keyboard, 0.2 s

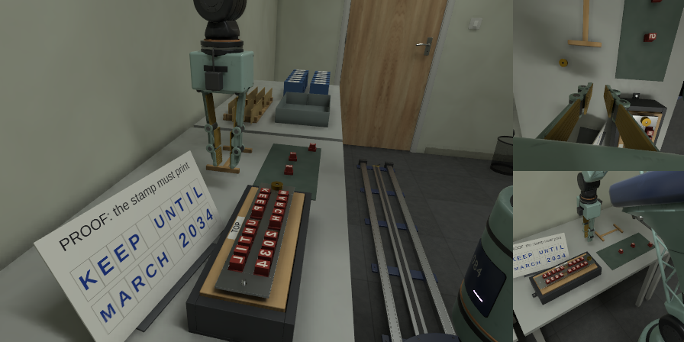R -67 310 721, 2 100 -1, 96 -2 -28, 31. Base. Camera 413, 1 43 90, 100 -3 0

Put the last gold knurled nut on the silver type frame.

> a25 f6 w22 e19 z3
